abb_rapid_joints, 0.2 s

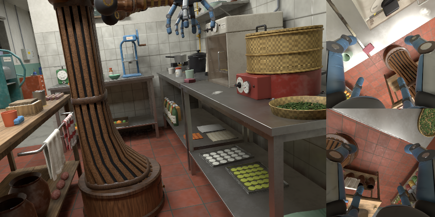R joints -14 91 79 120 -96 -95 8, 449 -598 966, -2 -8 -100, -41 -91 8, 173, tips 0 -96 179, 96 0 179, 0 96 179, -96 0 179. L joints 56 105 -88 108 -69 78 -25, 656 230 996, 2 -18 -98, 26 -95 18, 173, tips 0 97 179, 96 0 179, 0 -96 179, -96 0 179. Torso joints 407. Camera 136 -1750 877, 13 97 -22, 98 -15 -11
T_ROB_R: MoveAbsJ [-13.8,90.6,78.7,119.6,-95.8,-94.8,8.2], vmax, fine, tool0;
T_ROB_R: g_MoveTo 172.8;
T_ROB_R: Set_thumb [0.0,-96.4,179.2];
T_ROB_R: Set_index [96.0,0.0,179.3];
T_ROB_R: Set_middle [0.0,96.0,179.3];
T_ROB_R: Set_ring [-96.0,0.0,179.3];
T_ROB_L: MoveAbsJ [56.4,105.4,-87.9,107.6,-69.4,78.3,-24.5], vmax, fine, tool0;
T_ROB_L: g_MoveTo 173.0;
T_ROB_L: Set_thumb [0.0,96.5,179.1];
T_ROB_L: Set_index [96.1,0.1,179.2];
T_ROB_L: Set_middle [0.0,-96.1,179.2];
T_ROB_L: Set_ring [-95.7,0.0,179.1];
Set_torso [406.8];

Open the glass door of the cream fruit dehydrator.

T_ROB_R: MoveAbsJ [-15.5,87.3,79.2,121.3,-92.7,-90.9,1.2], vmax, fine, tool0;
T_ROB_R: g_MoveTo 158.8;
T_ROB_R: Set_thumb [0.0,-91.4,179.2];
T_ROB_R: Set_index [85.0,0.0,179.3];
T_ROB_R: Set_middle [0.0,85.0,179.3];
T_ROB_R: Set_ring [-85.0,0.0,179.3];
T_ROB_L: MoveAbsJ [59.0,101.3,-86.8,107.1,-65.7,76.7,-24.3], vmax, fine, tool0;
T_ROB_L: g_MoveTo 159.0;
T_ROB_L: Set_thumb [0.0,91.5,179.1];
T_ROB_L: Set_index [85.1,0.0,179.2];
T_ROB_L: Set_middle [0.0,-85.1,179.2];
T_ROB_L: Set_ring [-84.7,0.0,179.1];
